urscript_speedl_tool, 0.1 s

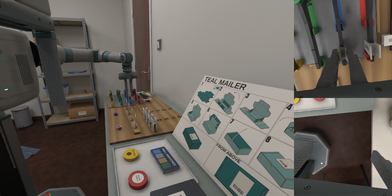R -168 76 185, 0 100 0, 6 0 -100, 128. L -137 270 989, 1 100 0, 96 -1 29, 19. Base. Camera 352, -1 29 96, 100 3 0

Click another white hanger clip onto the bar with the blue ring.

speedl(in_tool([0.000, 0.000, 0.000, 0.00, 0.00, 0.00]), a=5) # right
rq_move(0) # right
speedl(in_tool([0.000, 0.000, 0.000, 0.00, 0.00, 0.00]), a=5) # left
rq_move(254) # left
set_base([0.000, 0.000, 0.00])
